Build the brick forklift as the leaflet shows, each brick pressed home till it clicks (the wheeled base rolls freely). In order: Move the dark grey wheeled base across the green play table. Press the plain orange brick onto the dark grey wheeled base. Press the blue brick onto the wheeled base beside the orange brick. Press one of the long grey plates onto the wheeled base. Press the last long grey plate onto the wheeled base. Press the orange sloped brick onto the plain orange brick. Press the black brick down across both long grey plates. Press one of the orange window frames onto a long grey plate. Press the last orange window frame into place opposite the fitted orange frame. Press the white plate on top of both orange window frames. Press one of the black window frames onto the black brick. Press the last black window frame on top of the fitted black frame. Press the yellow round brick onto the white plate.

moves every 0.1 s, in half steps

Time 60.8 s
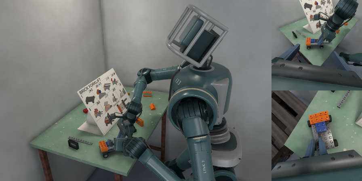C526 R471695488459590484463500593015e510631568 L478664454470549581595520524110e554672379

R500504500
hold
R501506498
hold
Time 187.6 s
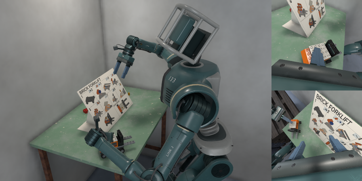C526 R470628566459586470442501582082e543610626 L456681488511558581599500487000e511669403

R478488611497486505500
R478488611497486505500
R480492612497486505500
R482496611499488504500
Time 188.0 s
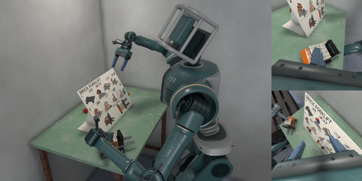C526 R466626590459584464434501575082e553610628 L456681488511558581599500487000e511669403

R483502613501488502500
R485506613502486499500
R489514612503486497500
R491520613505488496500
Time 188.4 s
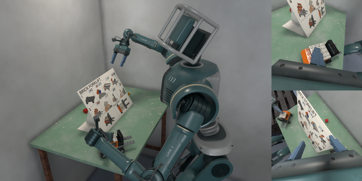C526 R463627613463584460428501569082e552611628 L456681488511558581599500487000e511669403

R493526612507488496500
R494532610508488493500
R495546606510488493500e454498492 Le498500501
R495560597508488493500
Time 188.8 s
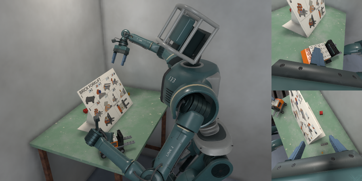C526 R463635636470587462422500562082e544611627 L456681488511558581599500487000e511669403

R496578574507492496500
R497598549507494496500
R496612524
R496616507
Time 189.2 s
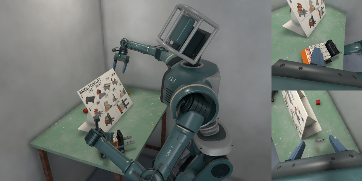C526 R462655645473589463419500559082e540614626 L456681488511558581599500487000e511669403

R498616501
R500614500
R500606500
R500594500
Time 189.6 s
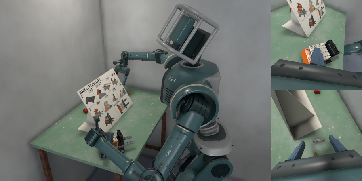C526 R463678645473589464419500559082e540619625 L456681488511558581599500487000e511669403

R500578500
R500562500
R499542498
R500526500
